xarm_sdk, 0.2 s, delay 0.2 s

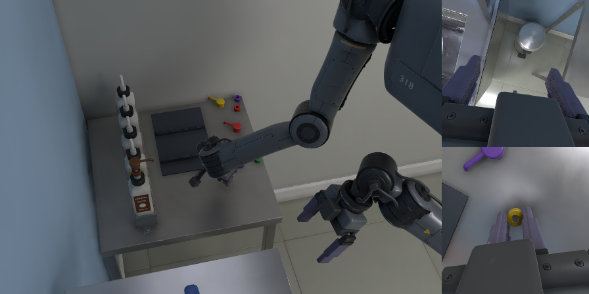R 255 -455 802, -28 -7 -96, -27 96 1, 22. L 349 -2 1184, 47 -15 -87, -30 -96 0, 94. Base. Camera 864 371 2243, -36 -51 -78, -81 58 0
right.set_servo_cartesian([255.5, -454.9, 802.5, 179.2, -16.7, -163.8])
right.set_gripper_position(195)
left.set_servo_cartesian([349.2, -2.4, 1184.5, -179.9, -29.7, -17.3])
left.set_gripper_position(850)
base.move(0.0, 0.0, 0.0)

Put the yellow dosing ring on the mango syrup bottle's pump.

right.set_servo_cartesian([318.8, -490.1, 887.2, 176.2, -11.6, -130.5])
right.set_gripper_position(0)
left.set_servo_cartesian([349.6, -2.8, 1184.7, -179.9, -29.7, -17.3])
base.move(0.1, 0.2, 0.0)
